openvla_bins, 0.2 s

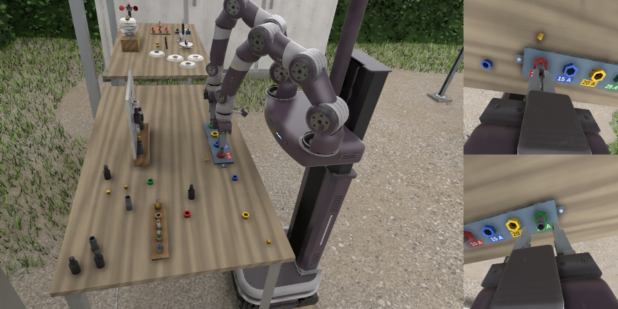R -91 -198 1486, -8 81 59, -13 -59 79, 47. L -41 -48 1306, -8 80 59, -21 -59 77, 9. Base. Camera 815, 8 -80 -59

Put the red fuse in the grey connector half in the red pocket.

128 128 128 128 128 128 128 128 128 128 128 128 128 67 128 128 128
